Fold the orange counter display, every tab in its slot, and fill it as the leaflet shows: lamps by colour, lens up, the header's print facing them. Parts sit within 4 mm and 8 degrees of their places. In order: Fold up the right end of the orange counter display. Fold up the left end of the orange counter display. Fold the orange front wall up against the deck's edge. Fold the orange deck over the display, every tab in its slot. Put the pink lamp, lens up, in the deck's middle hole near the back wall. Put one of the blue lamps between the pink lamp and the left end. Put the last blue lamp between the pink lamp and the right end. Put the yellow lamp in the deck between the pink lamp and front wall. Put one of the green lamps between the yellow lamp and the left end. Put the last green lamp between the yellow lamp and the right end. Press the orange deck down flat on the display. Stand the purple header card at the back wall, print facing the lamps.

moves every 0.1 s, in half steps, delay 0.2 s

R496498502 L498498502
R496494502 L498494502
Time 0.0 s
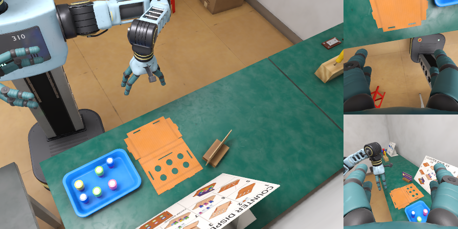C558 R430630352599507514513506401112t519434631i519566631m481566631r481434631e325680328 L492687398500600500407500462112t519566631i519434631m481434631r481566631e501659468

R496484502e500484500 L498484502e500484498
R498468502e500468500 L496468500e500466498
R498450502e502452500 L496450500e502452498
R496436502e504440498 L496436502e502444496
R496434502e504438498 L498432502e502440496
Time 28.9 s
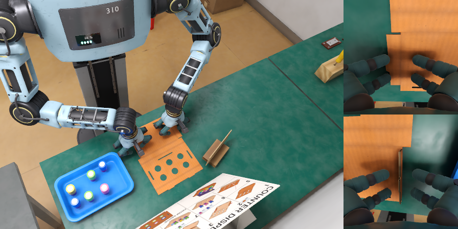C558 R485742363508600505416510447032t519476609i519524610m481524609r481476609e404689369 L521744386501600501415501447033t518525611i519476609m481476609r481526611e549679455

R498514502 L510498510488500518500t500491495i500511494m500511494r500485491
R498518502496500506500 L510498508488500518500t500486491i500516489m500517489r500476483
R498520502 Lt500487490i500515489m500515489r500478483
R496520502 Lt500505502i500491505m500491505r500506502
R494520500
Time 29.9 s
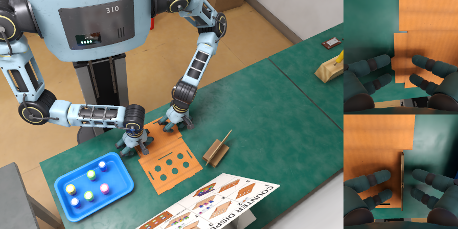C558 R486745363499600498416498446030t519478607i519524610m481524609r481478607e410689370 L522743388490599493416488447031t519524609i519476609m481477609r481523609e554673461

Rt500495504r500495505 L500500500
Rr500494505 L498504500
L498514498
Rt500494504 L494516496
Rt500494505r500493506 L488512492500498500500
Rt500493505 L484506488
Rr500492506 L480504486
Rt500493505r500492506 L482504488500500500500m500499501
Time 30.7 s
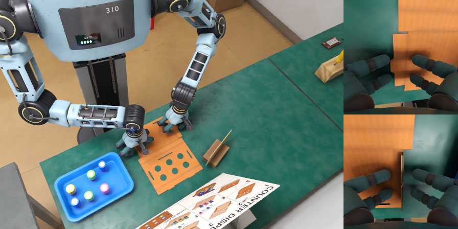C558 R485745363499600498416498446030t519478608i519524610m481524609r481478607e410689370 L522745387490599493416488447031t519524609i519476609m481477608r481524609e553674461

Li500500501
Rt499492506r500492507 Lm500499501
Rr500491507
hold
Rt498491506 Li500502500
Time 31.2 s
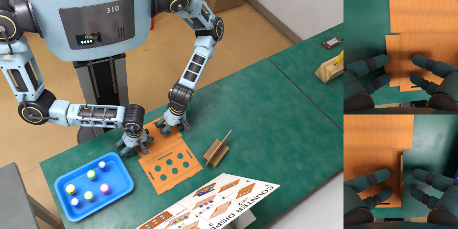C558 R485744363499600498416498446030t521478608i519524610m481524609r481477608e410689370 L520744386491599493416489446033t519524609i519475609m481475609r481524609e552675459

Rr500490506
L490500496m500501501
Rt501491505r500490506 L490492496i500503500
Rr500490506 L488486494i500503499
Rt502490506r500490506 L488482494i500505498
Rr500490506 L486478494i500506496m500503499
Rt502490506 L484480492i500507495
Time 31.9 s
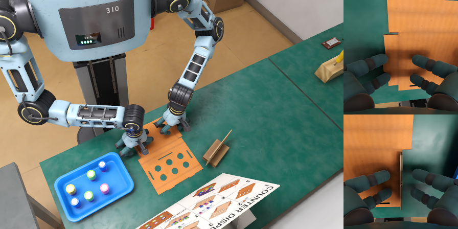C558 R485744363499600499416499446031t517477609i519524610m481524609r481477609e410689370 L520743385491599493416488446035t519524609i519472612m481474611r481524609e552676459

Rr500489506 Li500508494m500504497
L490492496i500509494
Rt501490505 L500496502i500509493m500505497
L518500510i500501499m500501499
L528508516i500497502m500499501e510484518
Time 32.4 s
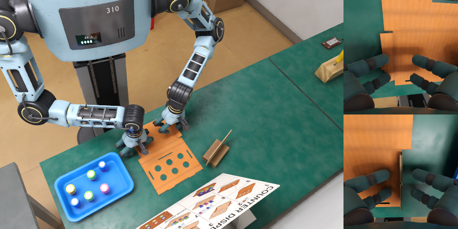C558 R485744363499600499416499446032t518476609i519524610m481524609r481476609e410689370 L518740385490599493416488447031t519524609i519477609m481476609r481524609e552676458

L528518516m500498501
L520526512i500497502
Rt500492505r500491505 L510530506
L500522498
L494512494
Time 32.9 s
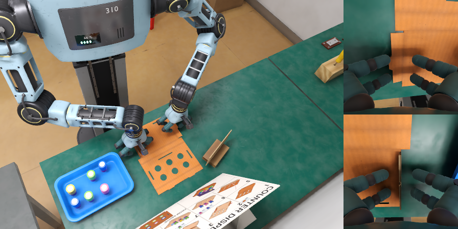C558 R485744363499600499416499446033t518475609i519524610m481524609r481475609e410689370 L522742387490599493416488446031t519524609i519477609m481476609r481524609e553673461

L490504492
L488504492
Rt499493505 L488498492
L488492492
L488486492
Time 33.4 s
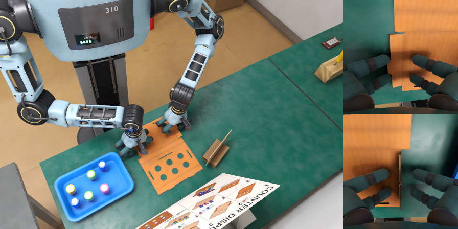C558 R485744363500600498416499446033t519475609i519524610m481524609r481475609e409689370 L521744387490599493416488446032t519524609i519476609m481476609r481524609e552675460

R498522502 L488482492
L486482492500500502500i500502500m500501500
L484482490498500504500i500503499
Rt500493505 L482484490494500508500i500504498m500502500
L480488488492500512500i500505497m500503499
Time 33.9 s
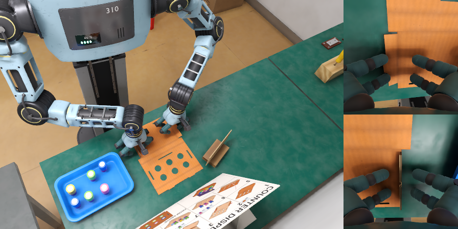C558 R485744363499600498416499446033t519475609i519524610m481524609r481476609e409689370 L519742385490599493416488446034t519524609i519473611m481475610r481524609e552675459

L480494488490500516500i500506496m500504498
L476498486488500520500i500507495
L476504486488500522500i500507495m500504498
Rr500490506 L478510486486500522500i500506496m500503499
Rt501491505 L482514490486500522500m500501501
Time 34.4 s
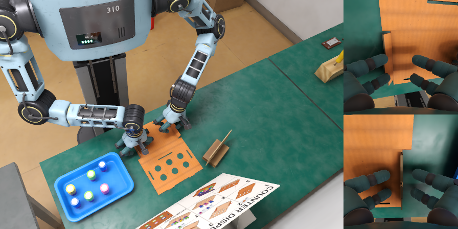C558 R485744363499600498416498446031t517477609i519524610m481524609r481476609e410689369 L517739384482598488418479448033t519524609i519474610m481476609r481524609e553674461

L486512492486500522500m500498503
L488512492488498518500i500501501m500496504
Rr500492506 L490512492490498514500i500500502m500494504
L492512494i500499502m500493504
Rt500493505 L494512496i500499502m500493504
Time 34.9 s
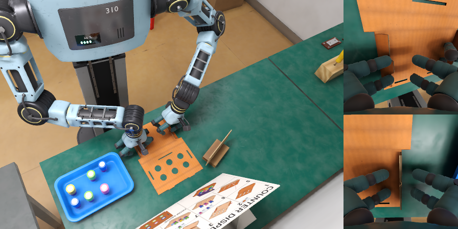C558 R485744363499600499416499446033t519475609i519524610m481524609r481475609e410689370 L513740381468593480422462450029t519524609i519479606m481481606r481524609e553672463

L496510496i500498502m500493504
Li500498502m500493504
L498506498500502502500m500493504
Li500497502m500492504
Rr500493506
